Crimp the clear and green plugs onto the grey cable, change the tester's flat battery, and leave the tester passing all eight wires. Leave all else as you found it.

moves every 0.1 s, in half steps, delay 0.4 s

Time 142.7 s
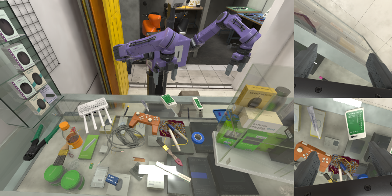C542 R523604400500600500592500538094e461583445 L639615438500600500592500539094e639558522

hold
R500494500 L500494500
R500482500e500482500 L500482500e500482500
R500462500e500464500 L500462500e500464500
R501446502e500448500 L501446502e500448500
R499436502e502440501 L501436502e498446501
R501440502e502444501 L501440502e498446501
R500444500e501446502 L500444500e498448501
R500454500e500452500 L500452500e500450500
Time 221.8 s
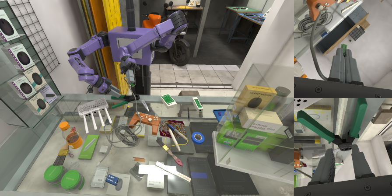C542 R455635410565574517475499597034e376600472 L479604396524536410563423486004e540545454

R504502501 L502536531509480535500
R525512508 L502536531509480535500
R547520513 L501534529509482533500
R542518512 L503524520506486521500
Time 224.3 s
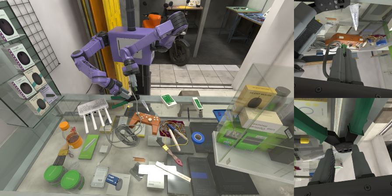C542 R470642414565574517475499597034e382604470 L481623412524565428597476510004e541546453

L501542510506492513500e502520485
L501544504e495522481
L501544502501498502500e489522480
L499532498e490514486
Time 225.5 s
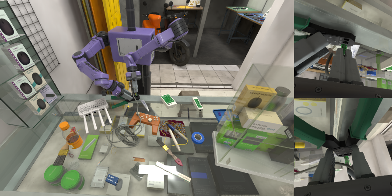C542 R472645414566574517475500597034e383605470 L481640419516575435597500525004e542552448

hold
hold
L500502500
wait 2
L499500498
hold
L499500498502500501500
L501500498511500511500
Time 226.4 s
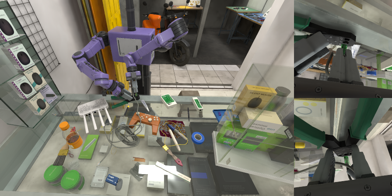C542 R472645414566574517475500597034e383605470 L481640419516575435597500525004e542552448

L505502497520500522500
L507502496526498528500
L509502496526498528500
L505500497518498520500
hold
L499506498
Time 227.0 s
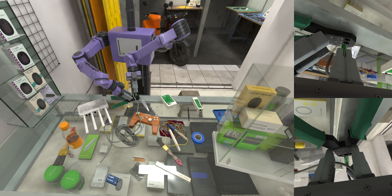C542 R472645414566573517475500597034e383605470 L481640419512579440597504525004e547554449

L499510498
L501510498
L505506497
L507504494
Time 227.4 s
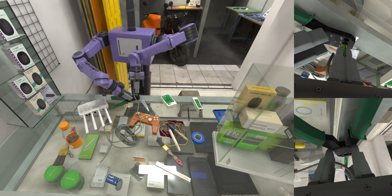C542 R472645414565574517475500597034e383605470 L482640418501586450595514527004e558559450

L507504494
hold
hold
hold
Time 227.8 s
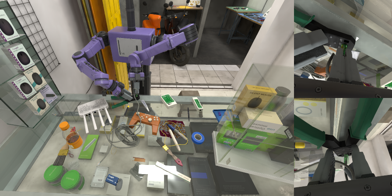C542 R472645414566574517475500597034e383605470 L482641418501586450595514527004e558559450

L499502498494500491500e483496492
L498504501488502485500
L496504501482502480500
L494506502482502480500
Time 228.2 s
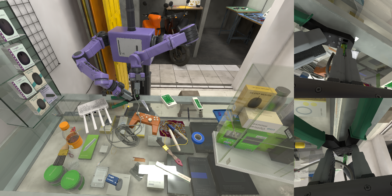C542 R472645414566574517476500597034e383605470 L483641418501587450595514527004e559560450

L496504501485500481500
L496504501488498485500
L496504501489496489500
L496504501491496490500
